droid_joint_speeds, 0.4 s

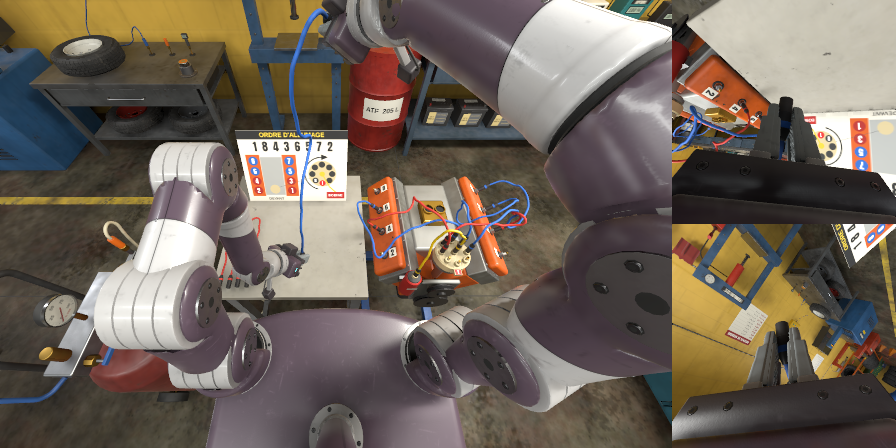R joints -24 -5 -3 97 1 23 -49, 497 8 1576, 84 38 -38, -54 49 -69, 15. L joints 0 10 57 123 -31 -47 -5, 343 104 1042, 49 -38 -78, 57 82 -4, 15. Torso joints 882. Base. Head 0 57. Camera 12 1 1744, 54 0 -84, 0 -100 0

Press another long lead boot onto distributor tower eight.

[0.15, -0.05, 0.10, 0.21, 0.02, 0.18, 0.40, 1.00, -0.24, -0.29, -0.39, 0.17, 0.41, 0.63, 0.20, 1.00, 0.000, 0.000, 0.000, 0.000, 0.00, 0.00]
